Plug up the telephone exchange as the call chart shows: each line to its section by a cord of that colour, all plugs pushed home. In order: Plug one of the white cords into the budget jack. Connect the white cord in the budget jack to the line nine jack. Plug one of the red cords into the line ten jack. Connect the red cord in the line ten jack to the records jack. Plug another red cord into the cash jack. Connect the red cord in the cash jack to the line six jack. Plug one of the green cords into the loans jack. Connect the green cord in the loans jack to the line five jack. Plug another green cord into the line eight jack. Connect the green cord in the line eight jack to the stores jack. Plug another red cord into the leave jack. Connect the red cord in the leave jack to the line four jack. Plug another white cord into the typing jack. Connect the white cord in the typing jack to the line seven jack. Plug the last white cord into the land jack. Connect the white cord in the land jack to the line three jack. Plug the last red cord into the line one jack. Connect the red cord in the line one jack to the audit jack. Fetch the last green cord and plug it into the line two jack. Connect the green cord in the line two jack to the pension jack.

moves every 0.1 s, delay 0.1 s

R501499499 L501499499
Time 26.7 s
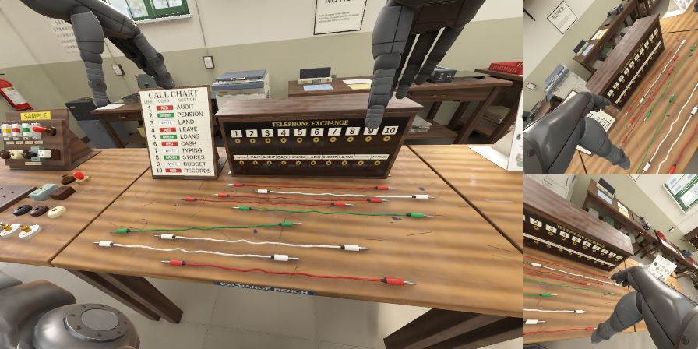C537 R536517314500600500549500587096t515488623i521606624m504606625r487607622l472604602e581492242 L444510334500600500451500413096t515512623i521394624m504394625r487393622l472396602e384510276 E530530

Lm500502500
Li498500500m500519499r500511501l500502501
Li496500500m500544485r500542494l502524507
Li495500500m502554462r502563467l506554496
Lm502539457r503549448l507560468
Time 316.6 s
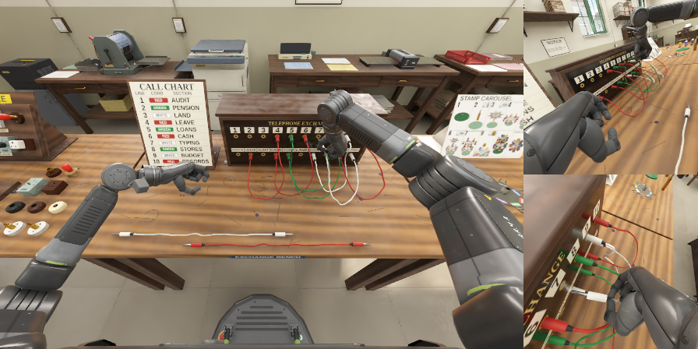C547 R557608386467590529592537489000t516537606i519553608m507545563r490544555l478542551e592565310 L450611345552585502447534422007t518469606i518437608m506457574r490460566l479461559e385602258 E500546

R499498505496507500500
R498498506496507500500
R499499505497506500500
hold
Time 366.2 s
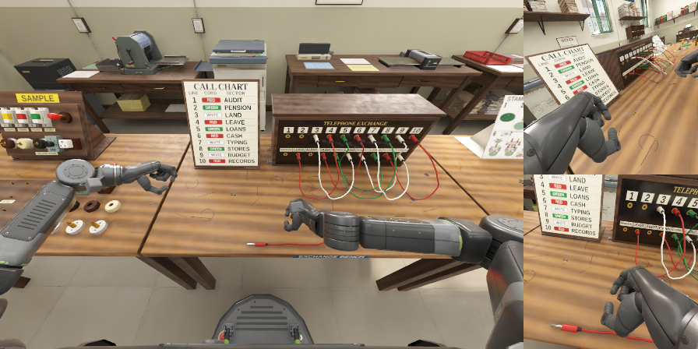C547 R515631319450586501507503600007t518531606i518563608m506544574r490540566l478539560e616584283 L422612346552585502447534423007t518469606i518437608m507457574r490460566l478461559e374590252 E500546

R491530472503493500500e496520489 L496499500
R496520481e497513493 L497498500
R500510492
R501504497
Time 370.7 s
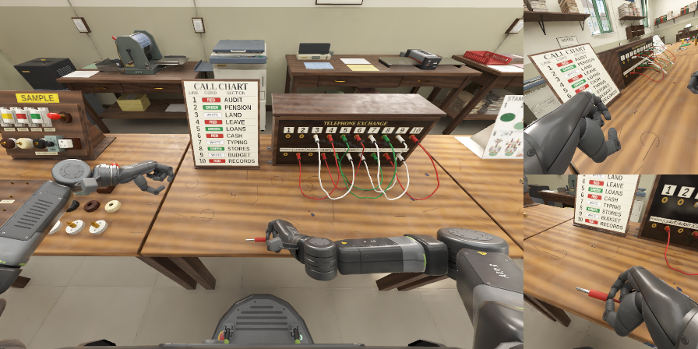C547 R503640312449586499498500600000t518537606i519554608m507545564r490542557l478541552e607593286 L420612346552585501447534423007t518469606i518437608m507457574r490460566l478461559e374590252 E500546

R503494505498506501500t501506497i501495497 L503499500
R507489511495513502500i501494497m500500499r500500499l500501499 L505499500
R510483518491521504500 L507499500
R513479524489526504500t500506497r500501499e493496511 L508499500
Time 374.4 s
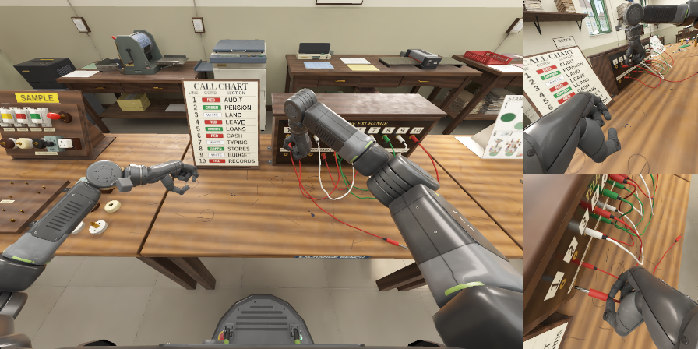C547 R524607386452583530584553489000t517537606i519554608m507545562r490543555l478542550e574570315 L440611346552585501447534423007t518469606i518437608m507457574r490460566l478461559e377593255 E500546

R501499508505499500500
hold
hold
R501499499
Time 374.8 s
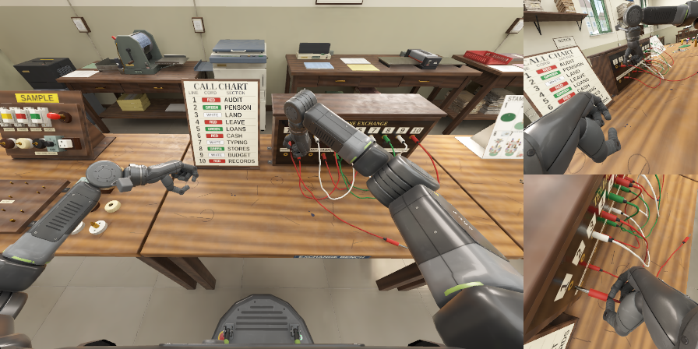C547 R524607389452581533584553492000t517537606i519554608m507545562r490543555l478542550e574571315 L440611346552585501447534423007t518469606i518437608m507457574r490460566l478461559e377593255 E500546

hold
R501499501
R501499505499499499500
R501499507
R501499508
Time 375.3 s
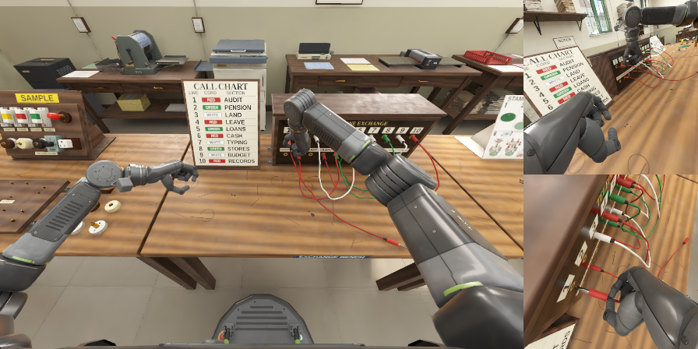C547 R524607391452582532585552492000t517537606i519554608m507545562r490543555l478542550e572569316 L440611346552585501447534423007t518469606i518437608m507457574r490460566l478461559e377593255 E500546

R502499506
hold
hold
hold
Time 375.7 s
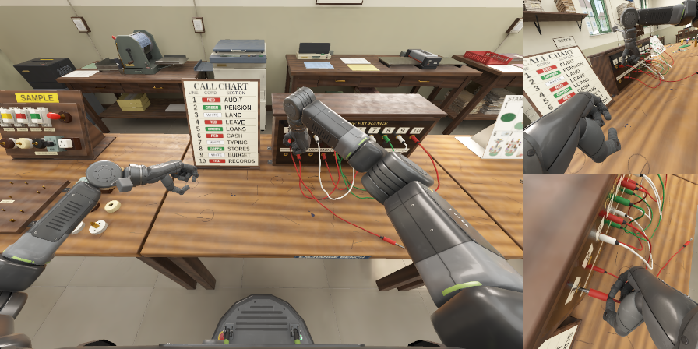C547 R524607392452582532585552492000t517537606i519554608m507545562r490543555l478542550e571569316 L441611346552585501447534423007t518469606i518437608m507457574r490460566l478461559e377593255 E500546

R501499501500501501500
R500499504
R500498506
R500498508
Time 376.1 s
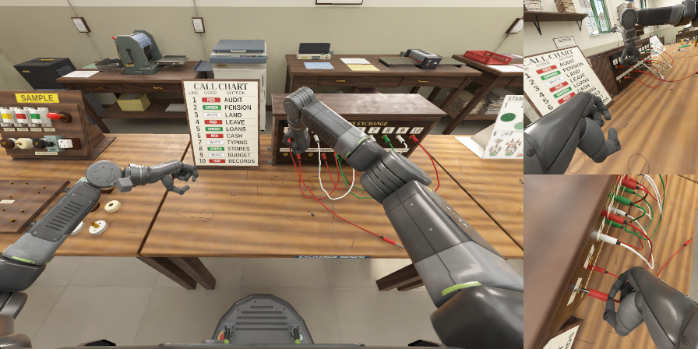C547 R524607394452582532584553491000t517537606i519554608m507545562r490543555l478542550e569568317 L440611346552585501447534423007t518469606i518437608m507457574r490460566l478461559e377593256 E500546

R500498509t501508496i501493496 L501499499
R500499510t502509495i502491495
R501498511t502511494i502490494
R501498512t502512494i502489493
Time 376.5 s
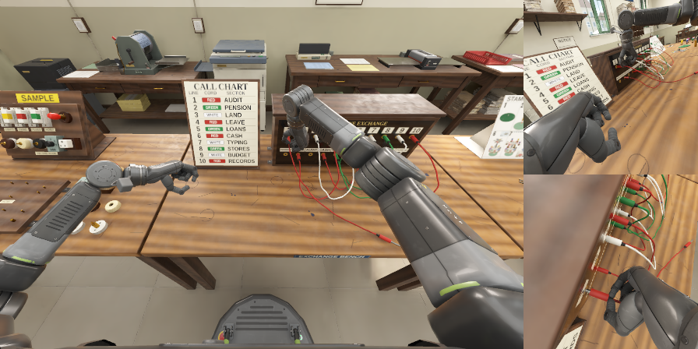C547 R524607398452582532584553491000t517538606i520554608m507545562r490543555l478542550e565566318 L440611346552585502447534423007t518469606i518437608m507457574r490460566l478461559e377593256 E500546

R500498512t502513493i501488492
R500498511501500500500i501487492
hold
R501498509
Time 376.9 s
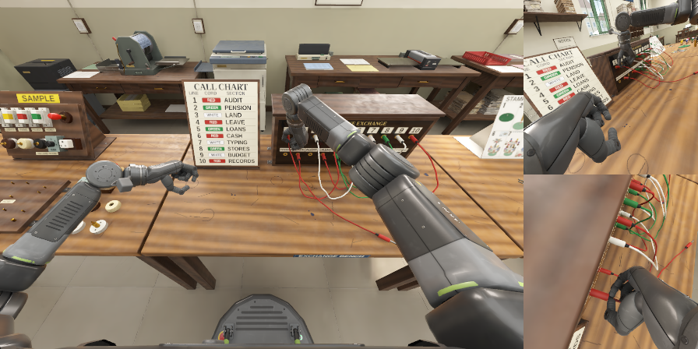C546 R523607400452582532584553491000t516539606i519554608m507545562r490543555l478542550e562565320 L440611346552585502447534423007t518469606i518437608m507457574r490460566l478461559e377593257 E500546

R501498509
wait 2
R502499505
R503501501m500500501l500500501
R503501499t502508495i501492495m500500503r500499502l501499502
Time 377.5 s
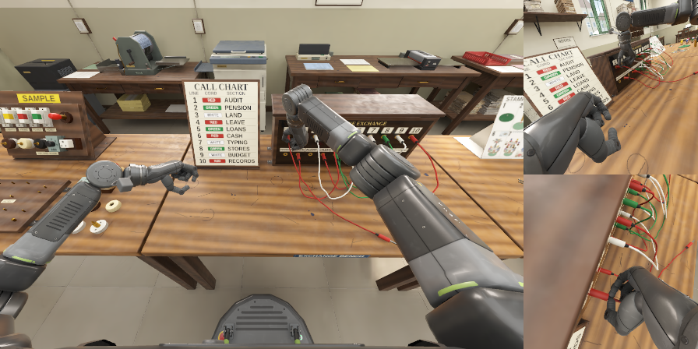C547 R524608399452582533584553491000t516539606i520554608m507545562r490543555l478542551e564566319 L440611346552585502447534423007t518469606i518437608m507457574r490460566l478461559e377593256 E500546

R503500498t502499499i500501498m500498507r500499504l501499503e506499500
Rt501494501i498508500m499500508r500498508l501498507
R503498496t501493501i498509501m499499507r500499505l500499504
R505494490t501494501i499507501m500500505 L503500497500499500500
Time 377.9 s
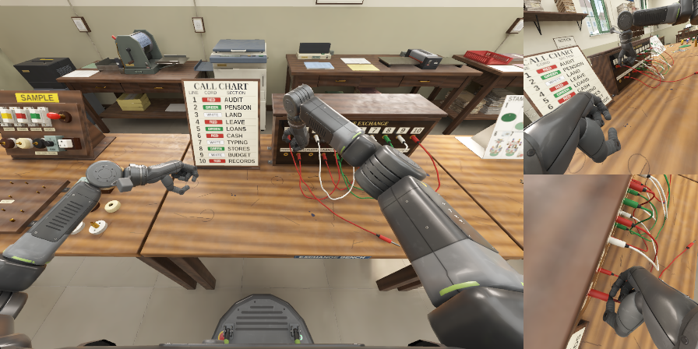C547 R525608398452582533584553491004t517533606i518561608m506544571r490541562l478540557e566566317 L441611346552585501447534423007t518469606i518437608m507457574r490460566l478461559e377593255 E500546

R506490483i500502500r500500502l500500502 L505502495499499500500e497497497
R506488476500497500500t500499500m500500502 L506504493498498500500
R505488469500494500500t500501500r500500502 L507505492498498500500
R504487458500491500500r500500502l501500501 L509507491497497501500
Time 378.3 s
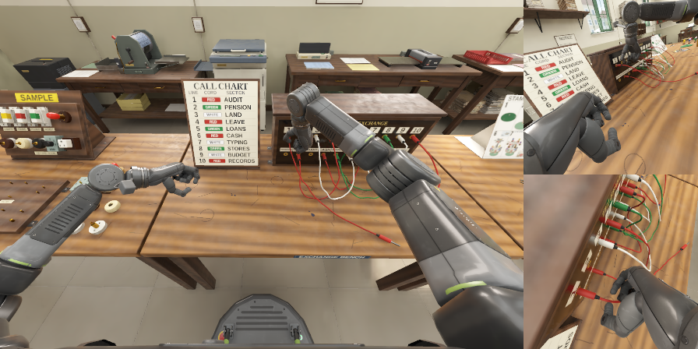C547 R526603389451582531585553495008t518530607i518563608m506543574r490541564l478540558e576568315 L443613343552585501449532421007t518469606i518437608m507457574r490460566l478461559e376592254 E500546

R504485449500488500500e537506486 L510509490496497501500
R506486447502483499500r500499501e539505483 L511510489496497501500
R508490450505479498500l500499501e540504480 L512511488496496501500
R511496460508475498500 L514512486496495501500
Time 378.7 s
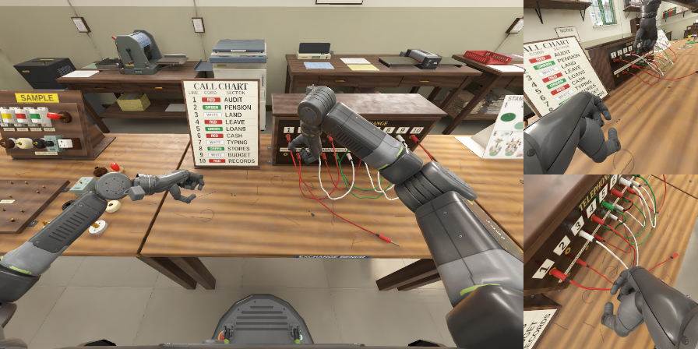C547 R529598368447581523585551516007t518531607i518563608m506543574r490540566l479539559e592571309 L447618340552586498452527416007t518469606i518437608m507457574r490460566l478461559e375592252 E500546

R514500470511472497500 L515513485495495501500
R517504478514470496500 L515515485494495501500
R518506482517469496500 L515515485494495501500
R519507486517469496500 L516515484494495501500
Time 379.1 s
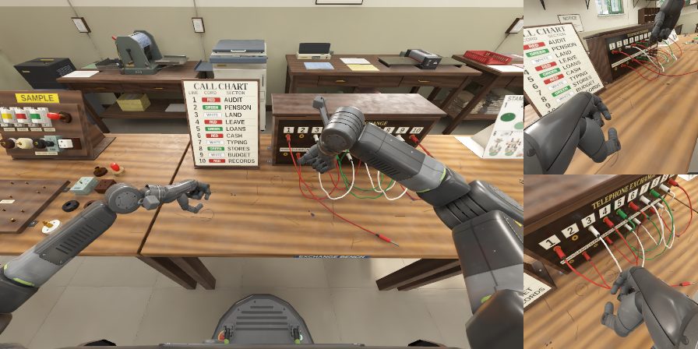C547 R535600358443580516571540558007t518531607i518563608m506543574r490540566l478539560e609573296 L452624334551586495458520411007t518469606i518437608m507457574r490460566l478461559e375593249 E500546

R520508488518468496500 L516514484495495501500
R519508490518468496500 L515514485495495501500
R518509491518469496500e531491457 L515515485494495501500
R518508492518469496500 L515514486494496501500
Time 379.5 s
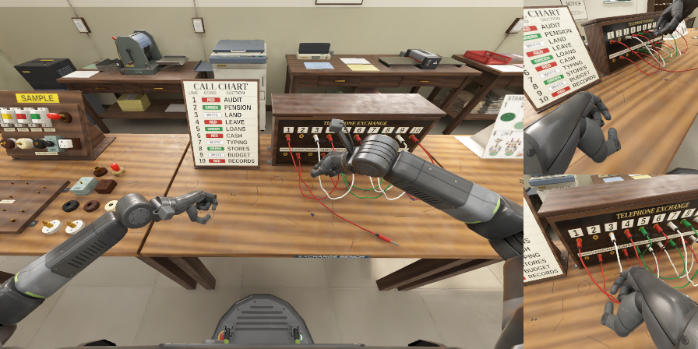C547 R542604354442581510539517591007t518531607i518563608m506543574r490540566l478539560e623572279 L459630328550586492465512407007t518469606i518437608m507457574r490460566l478461559e377596248 E500546

R518509491518469496500 L513514487495496501500
R518509491517469496500 L511511489496496501500
R517509492517470496500 L510510490496496501500
R515507494516474497500e509486482 L508508492497497501500
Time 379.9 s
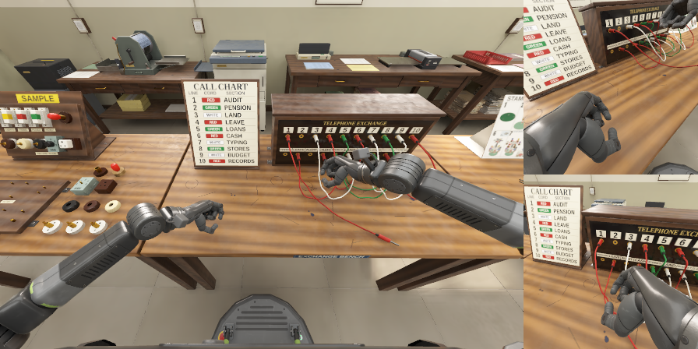C547 R550608350443582504495492600007t518531607i518563608m506543574r490540566l478539560e631567266 L464636323550586489470505405007t518469606i518437608m507457574r490460566l478461559e380601246 E500546

R512506495513479497500 L506506494498498501500
R511505496512481497500 L504505495498499500500
R511505495511480497500 L503504496498499500500
R511505495512480497500e500511493 L503504497498499500500
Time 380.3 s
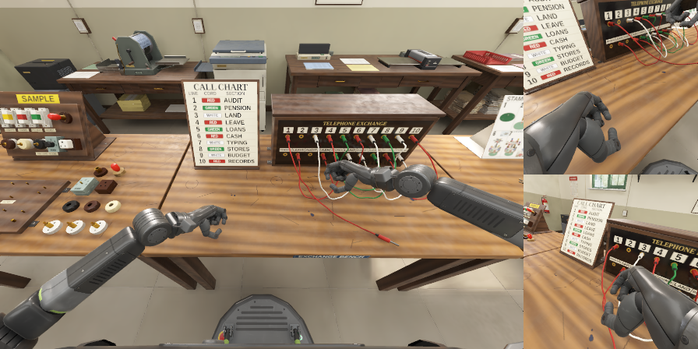C547 R555611348445584503467476591007t518531607i518563608m506543574r490540566l478539560e633565262 L466638320550586488473502404007t518469606i518437608m507457574r490460566l478461559e382604245 E500546

R510505495511481498500e498517495 L504504497499499501500
R508504495509484498500e498513497 L504503497499499501500
R505501497507488499500 L503502497499499500500
hold
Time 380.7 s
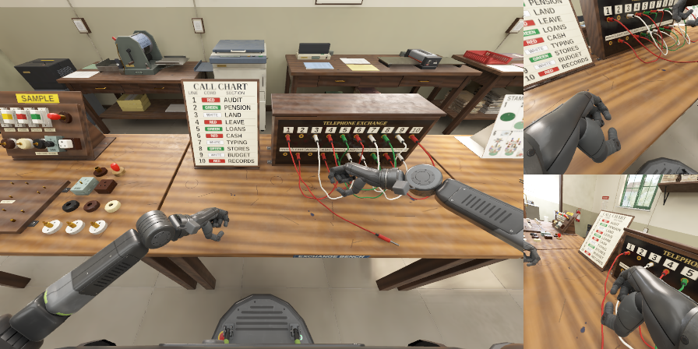C547 R559612346447585502447465577007t518531607i518563608m506543574r490540566l478539560e632569260 L467640319549586487474500403007t518469606i518437608m507457574r490460566l478461559e383605245 E500546

R499500500501498500500
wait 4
L499500500
R499500501 L498500500
R499500501500500499500
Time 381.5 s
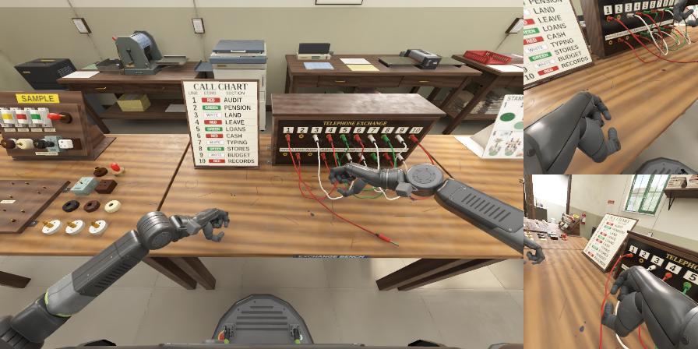C547 R559612346447585502446465576007t518531607i518563608m506543574r490540566l478539560e632570260 L467640319549586487474500403007t518469606i518437608m507457574r490460566l478461559e383605244 E500546

hold
hold
hold
B500498500
